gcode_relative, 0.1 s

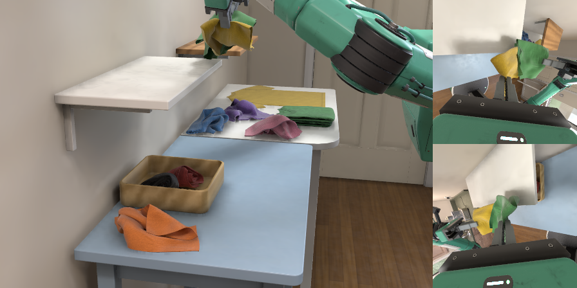R 623 56 1244, 14 69 -71, 1 -71 -70, 4. L 596 250 1237, 5 -68 -73, -12 -73 67, 4. Base. Camera 376 1408 1328, 19 -93 -31, -98 -21 1

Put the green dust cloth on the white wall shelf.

T1 G91 G1 X13.0 Y3.5 Z0.1 A0.0 B0.0 C0.0 S0.0
T2 G91 G1 X13.2 Y3.5 Z0.1 A0.0 B0.0 C0.0 S5.5
